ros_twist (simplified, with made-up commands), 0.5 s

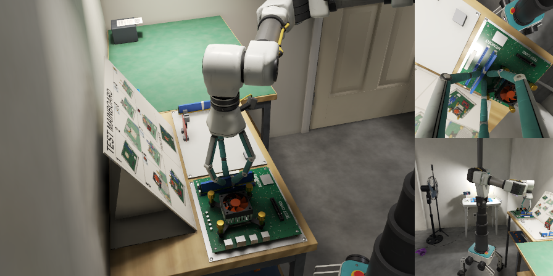R 453 167 57, 0 0 -100, -57 82 0, 18, tips 0 -15 199, 13 8 199, -13 8 199. Camera 211 796 681, 33 -73 -60, -92 -38 -6

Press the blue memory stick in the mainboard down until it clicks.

twist: {linear: {x: 0.006, y: -0.006, z: 0.013}, angular: {x: 0.00, y: 0.00, z: 0.00}}
gripper: {position: 0.018}
thumb: {thumb_x: 0.000, thumb_y: 0.000, thumb_z: 0.000}
index: {index_x: 0.000, index_y: 0.000, index_z: 0.000}
middle: {middle_x: 0.000, middle_y: 0.000, middle_z: 0.000}
